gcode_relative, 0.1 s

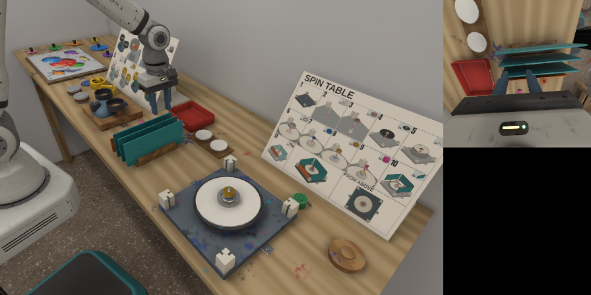R 476 -124 989, -1 0 -100, -98 20 1, 38. Base. Camera -61 -725 1443, 66 44 -61, 58 -81 4

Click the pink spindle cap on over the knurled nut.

G91 G1 X4.0 Y17.5 Z-3.2 A0.3 B0.2 C6.2 S38.3
